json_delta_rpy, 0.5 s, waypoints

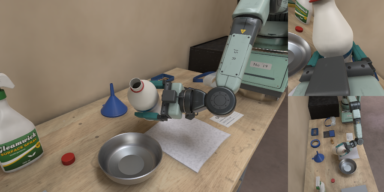R 192 622 142, 93 33 -15, 33 -63 70, 87. Camera -161 981 402, 62 -65 -44, -73 -69 -2

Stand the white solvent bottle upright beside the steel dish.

{"arm": {"position": {"x": -59.6, "y": -52.5, "z": 10.5}, "rotation": {"roll": 23.3, "pitch": 11.5, "yaw": -15.0}, "grip": 0.82}}
